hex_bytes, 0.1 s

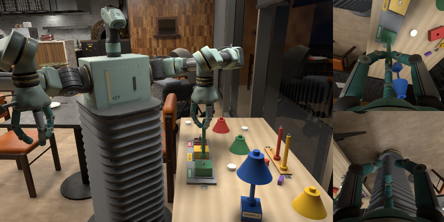R -362 270 598, 0 100 0, -67 0 74, 33, tips 0 -25 147, 21 13 147, -21 12 147. L 130 336 820, 0 100 0, 73 0 68, 8, tips 0 14 146, 10 -5 147, -10 -5 146. Base. Camera 559, -1 32 95, 100 3 0

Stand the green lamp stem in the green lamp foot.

800800800800800800C3F8008008008008008008008008007FA7FA822800800800FFF800800800800800800800800800800800800
